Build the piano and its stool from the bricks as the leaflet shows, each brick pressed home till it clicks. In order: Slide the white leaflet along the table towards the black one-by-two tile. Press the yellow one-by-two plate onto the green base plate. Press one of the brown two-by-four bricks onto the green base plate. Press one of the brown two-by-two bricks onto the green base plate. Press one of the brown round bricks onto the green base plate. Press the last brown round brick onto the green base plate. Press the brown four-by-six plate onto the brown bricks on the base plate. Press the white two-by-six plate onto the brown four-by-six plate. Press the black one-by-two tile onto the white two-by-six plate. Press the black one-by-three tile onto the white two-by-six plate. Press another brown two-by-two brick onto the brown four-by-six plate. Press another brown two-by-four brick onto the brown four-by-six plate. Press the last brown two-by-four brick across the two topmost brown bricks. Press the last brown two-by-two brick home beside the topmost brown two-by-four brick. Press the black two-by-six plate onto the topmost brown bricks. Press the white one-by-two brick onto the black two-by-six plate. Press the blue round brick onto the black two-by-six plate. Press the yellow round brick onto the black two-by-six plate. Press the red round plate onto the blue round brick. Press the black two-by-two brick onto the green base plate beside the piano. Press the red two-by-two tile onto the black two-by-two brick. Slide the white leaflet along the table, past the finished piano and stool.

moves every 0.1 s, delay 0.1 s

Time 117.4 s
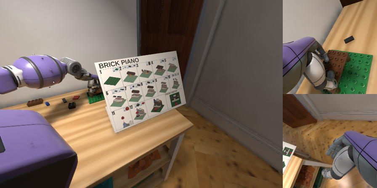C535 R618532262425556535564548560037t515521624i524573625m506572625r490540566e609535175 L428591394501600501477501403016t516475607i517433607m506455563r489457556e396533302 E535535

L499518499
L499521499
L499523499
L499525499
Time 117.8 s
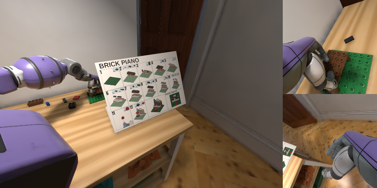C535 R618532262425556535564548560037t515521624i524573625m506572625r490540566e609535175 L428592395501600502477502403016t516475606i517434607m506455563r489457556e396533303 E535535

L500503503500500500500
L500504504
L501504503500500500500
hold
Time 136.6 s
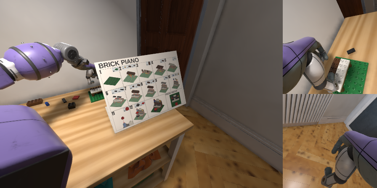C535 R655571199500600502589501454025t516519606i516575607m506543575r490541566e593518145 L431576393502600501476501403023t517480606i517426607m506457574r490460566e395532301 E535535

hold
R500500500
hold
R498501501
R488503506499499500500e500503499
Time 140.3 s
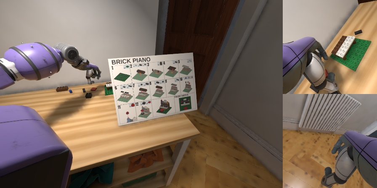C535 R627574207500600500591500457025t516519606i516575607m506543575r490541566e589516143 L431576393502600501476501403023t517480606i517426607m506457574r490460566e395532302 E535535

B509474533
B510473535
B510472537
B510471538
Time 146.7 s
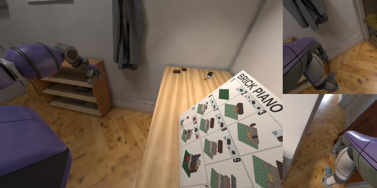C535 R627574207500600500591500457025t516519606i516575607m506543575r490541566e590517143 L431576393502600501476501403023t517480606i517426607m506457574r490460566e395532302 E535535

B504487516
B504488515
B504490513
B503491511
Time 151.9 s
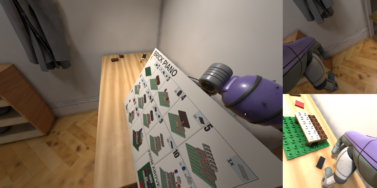C540 R570592346500600500562500579025t516519606i516575607m506543575r490541566e604557269 L349574326501600501536501407023t517480606i517426607m506457574r490460566e373530229 E500540

R493515504
R497512502
R499507500
hold
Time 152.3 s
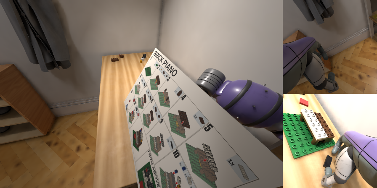C540 R568597347500600500561500579025t516519606i516575607m506543575r490541566e602559270 L349574326501600501536501407023t517480606i517426607m506457574r490460566e373530229 E500540

hold
Rt500504500i500495500
hold
Ri501495500
Rt501502500i501495500
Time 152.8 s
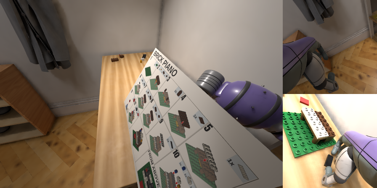C540 R567598347500600500561500579021t516522606i517571607m506543575r490541566e602559270 L349574326501600501536501407023t517480606i517426607m506457574r490460566e373530229 E500540

Ri501495500
Rt500503500i500495500
Rt500503500i500495500
Rt500501500i500499500
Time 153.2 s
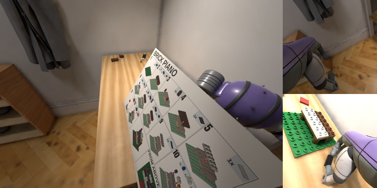C540 R568598347500600501561500579016t517524607i517566608m506543574r490541566e602559270 L349574326501600501536501407023t517480606i517426607m506457574r490460566e373530229 E500540

Rt501503499i501496498m500500498r500500498
Rt500506498i501494497m500500497r500500497
R499495500t500506497i501493496m500500497r500500497
R498484498499500499500t500508497i501491496m500500497r500500497
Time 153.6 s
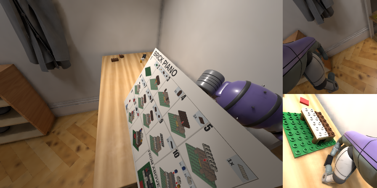C540 R568597347500600500561500579015t517525607i517566608m506543572r490541564e602559270 L349574326501600501536501407023t517480606i517426607m506457574r490460566e373530229 E500540

R498475498m500500497r500500497
R499474499t500507497m500500497
R499481500m500500497r500501497
R500492500e501493502
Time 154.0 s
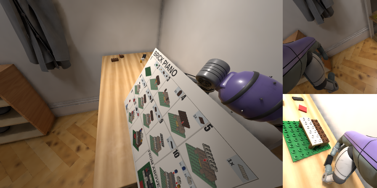C540 R567587346501600500561500579015t517525607i517567608m506543568r490541560e602556272 L349574326501600501536501407023t517480606i517426607m506457574r490460566e373530229 E500540

R500498500m500500497r500501497
hold
Rm500500497r500501498
R498493500500499500500
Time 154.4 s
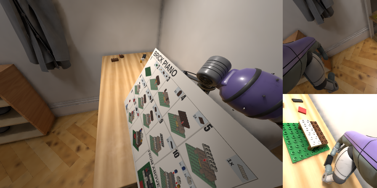C540 R567586346501600500561500579015t517525607i517567608m506543565r490542557e602554272 L349574326501600501536501407023t517480606i517426607m506457574r490460566e373530229 E500540

R493481499502498500500e501488504
R490467499504497499500m500501499e502480506
R490454501507496498500e503474506
R490446502510495498500e504470505
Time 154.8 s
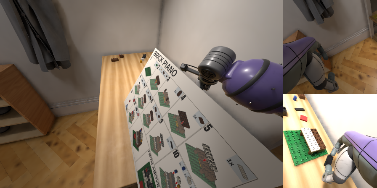C540 R564576347502600504558496581015t517525607i517567608m506544563r490543556e602550274 L349574326501600501536501407023t517480606i517426607m506457574r490460566e373530229 E500540

R490444501511494498500
R490444501511494499500
R489443501512493499500
R489445501512494499500e500474502
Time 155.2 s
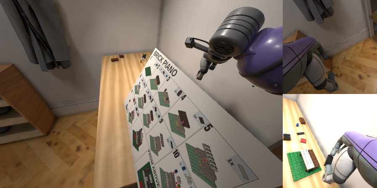C540 R559551348503598521551480584016t517525607i517567608m506544563r490543556e603538276 L349574326501600501536501407023t517480606i517426607m506457574r490460566e373530229 E500540

R489445502512494499500e499472502
R491450502510495499500
R492456501508496499500
R494463501506497500500
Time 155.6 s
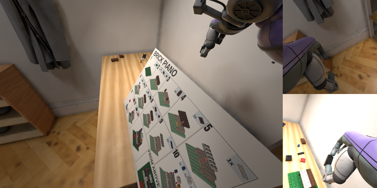C540 R555528349502593537543465583016t517525607i517567608m506544563r490543556e602528277 L349574326501600501536501407023t517480606i517426607m506457574r490460566e373530229 E500540

R495473501504498500500
R497483501
R499492501
hold
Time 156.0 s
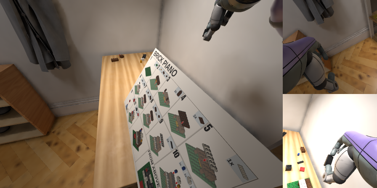C540 R553518349502591542541461583016t517525607i517567608m506544563r490543556e600523279 L349574326501600501536501407023t517480606i517426607m506457574r490460566e373530229 E500540

R500500500
hold
B498500505
B492499518
B484498536
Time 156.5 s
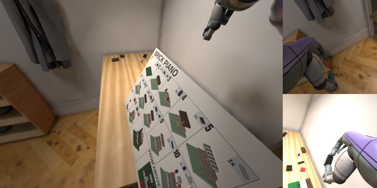C540 R553517350502591542541461583016t517525607i517567608m506544563r490543556e600522279 L349574326501600501536501407023t517480606i517426607m506457574r490460566e373530230 E500540

B477497552
B474497559
Rt499507497i502491497m500501500 B476497556
B479498548
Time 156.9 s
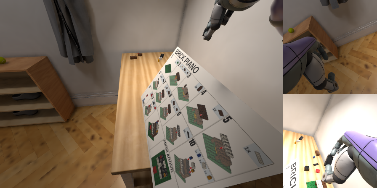C540 R553517350502591542541461583016t517525607i517567608m506544563r490543556e602522279 L349574326501600501536501407023t517480606i517426607m506457574r490460566e374530234 E500540

B486499532
B494499514
hold
hold
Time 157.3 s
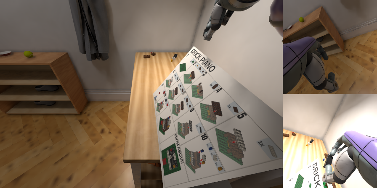C540 R553517350502591542541461582016t516525607i518566609m506545563r490543556e600522280 L349574326501600502536501407023t517480606i517426607m506457574r490460566e373530230 E500540

hold
hold
hold
hold
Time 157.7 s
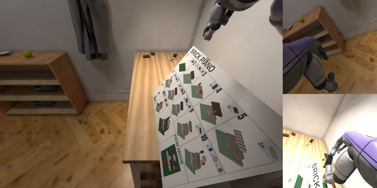C540 R553517350502591542541461583016t516525607i518566609m506545563r490543556e600522279 L349574326501600501536501407023t517480606i517426607m506457574r490460566e373530230 E500540

R499487502
R498472504499500500500e492479503 Le499500500
R498459503e490467501
R499450501e487468502
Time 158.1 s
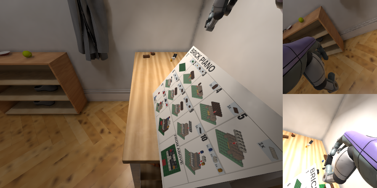C540 R553509351502591541541462583016t516525607i518566609m506545563r490543556e598518280 L349574326501600501536501407023t517480606i517426607m506457574r490460566e373530229 E500540

R500450500
R500455500
R500464500
R500475499
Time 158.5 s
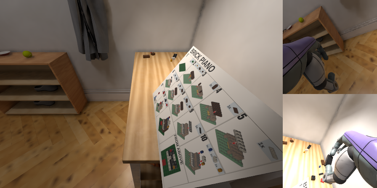C540 R552489351501591541541462583016t516525607i518566609m506545563r490543556e591505281 L349574326501600501536501407023t517480606i517426607m506457574r490460566e373530229 E500540

R500486500
hold
hold
hold
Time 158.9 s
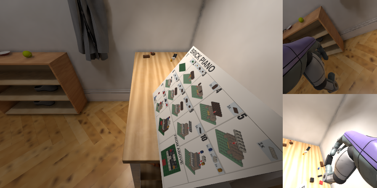C540 R552483351502591541541462583016t516525607i518566609m506545563r490543556e589500281 L349574326501600501536501407023t517480606i517426607m506457574r490460566e373530229 E500540

hold
R499488503
R499474505499499500500
R498459503
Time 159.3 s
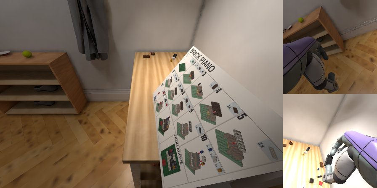C540 R552480352501591541541462583016t516525607i518566609m506545563r490543556e587499281 L349574326501600501536501407023t517480606i517426607m506457574r490460566e373530229 E500540

R499450501500500500500
R500450500
R500456499
R500466500
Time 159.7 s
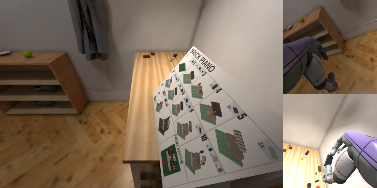C540 R552462352501592539540464584016t516525607i518566609m506545563r490543556e575485279 L349574326501600501536501407023t517480606i517426607m506457574r490460566e373530229 E500540

R500474501
R501486500
Rt501507497
R501500501
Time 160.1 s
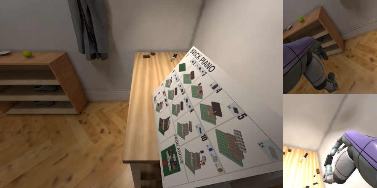C540 R552450352501592540540463584016t516525607i518566609m506545563r490543556e565476275 L349574326501600501536501407023t517480606i517426607m506457574r490460566e373530230 E500540

hold
hold
R506514496499499499500 L505502486499501500500
R514528491498498498500 L510504471499502500500
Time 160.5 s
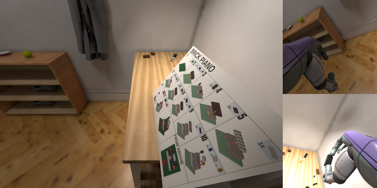C540 R552451352501592540540463584016t517525607i518566609m506545563r490543556e565476275 L350574325501600501536501407023t517480606i517426607m506457574r490460566e373530229 E500540

R522535483498497497500 L516502460500503500500
R524537475498496496500 L519499453500504500500
R526539472497495495500e547534494 L519498449499505500500e513541466
R527540471497495495500 L519499447499506500500
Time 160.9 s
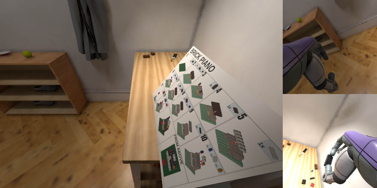C540 R561466344505592538534462586016t517525607i518566609m506545563r490543556e585488276 L357575307501600501531501405023t517480606i517426607m506457574r490460566e376551217 E500540

R527540471497494494500 L520499447499507500500
R527540471497494493500 L521498447499507500500
R526539472497494493500 L520498449499507500500
R526540472498494493500 L520499448499507500500
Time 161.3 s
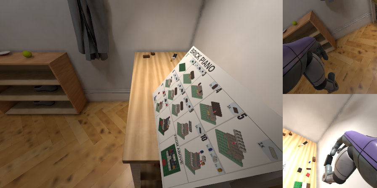C540 R573483331511593536523462590016t517525607i518566609m506545563r490543556e604503269 L365574284500600501522501402023t517480606i517426607m506457574r490460566e384565202 E500540

R526539472498494493500 L520498448498507500500
R527538471498494494500 L521498448498508499500
R526537472499495495500 L521499448499508499500e526503461
R524536474499495495500 L520499449499507500500e529491451
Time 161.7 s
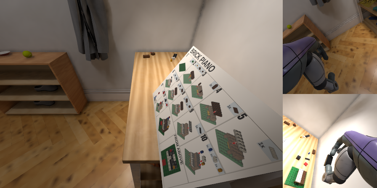C540 R585501318517592536511462592016t517525607i518566609m506545563r490543556e618516252 L374573261500600501511501401023t517480606i517426607m506457574r490460566e395574189 E500540

R521532476499496496500 L520497449499506500500e532491455
R518527480499497497500 L519497452500505499500e534491461
R514521485499498498500 L516499458500504499500e534490465
R511515489 L514499464499504499500e531486469
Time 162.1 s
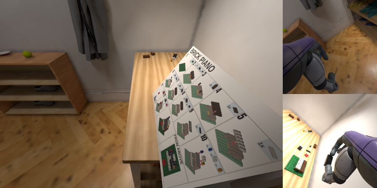C540 R594514309521591536503462592016t517525607i518566609m506545563r490543556e625524228 L382573240500600501504501400023t517480606i517426607m506457574r490460566e409572170 E500540

R506509494 L511499472e524488478
L508499479
L504499489500501500500
hold
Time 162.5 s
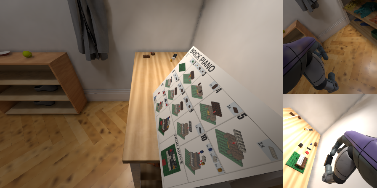C540 R596517306521591536503462593016t517525607i518566609m506545563r490543556e626526220 L386572229500600500501500400023t517480606i517426607m506457574r490460566e421568160 E500540

L500500500
hold
R501500500
hold
L500500501
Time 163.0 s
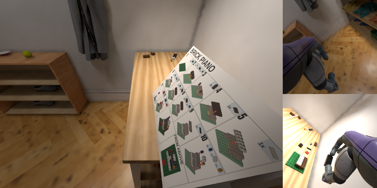C540 R596517306521591536503462593016t517525607i518566609m506545563r490543556e626526220 L387572228500600500500500400023t517480606i517426607m506457574r490460566e421568160 E500540

hold
hold
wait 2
B501503499
B502506499
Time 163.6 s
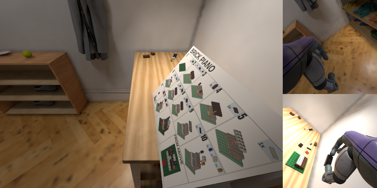C540 R596517306521591536503462593016t517525607i518566609m506545563r490543556e626526220 L387572229500600500500500400023t517480606i517426607m506457574r490460566e421568160 E500540

B503508499
B503511499
B504514498
B505517497
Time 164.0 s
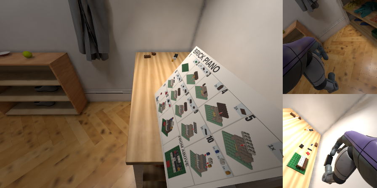C540 R596517306521591536503462593016t517525607i518566609m506545563r490543556e626526220 L387572229500600500500500400023t517480606i517426607m506457574r490460566e422568160 E500540

B506520497
B507522497
B508524496
B508526496
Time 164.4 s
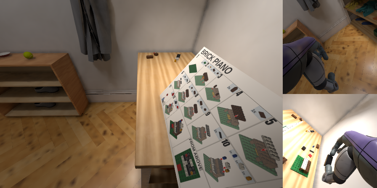C540 R596517306521591536503462593016t517525607i518566609m506545563r490543556e627526220 L387572229500600500500500400023t517480606i517426607m506457574r490460566e422568160 E500540

B508529496
R499500500500500499500 B509530496
B510532495
B511534495
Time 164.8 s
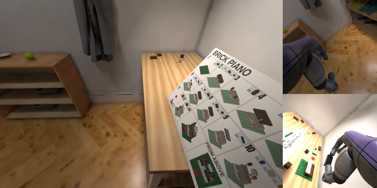C540 R596517306522591536503462593016t517525607i518566609m506545563r490543556e627526220 L387572229500600500500500400023t517480606i517426607m506457574r490460566e423568160 E500540

B511535495
B511536494
B511537494
B512538494
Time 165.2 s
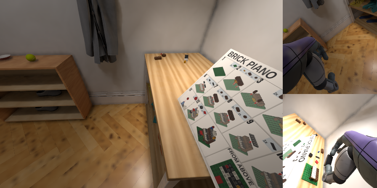C540 R596517306522591536503462593016t517525607i518566609m506545563r490543556e628526220 L387572229500600500500500400023t517480606i517426607m506457574r490460566e423568159 E500540

B512539495
B512539494
B512539494
B512539494
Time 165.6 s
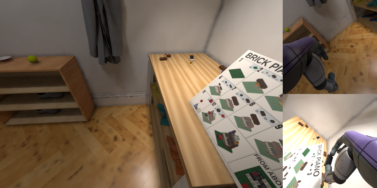C540 R596517306522591536503462593016t517525607i518566609m506545563r490543556e628526220 L387572229500600500500500400023t517480606i517426607m506457574r490460566e423568159 E500540

B512538495
B512539494
B511538494
B511536495
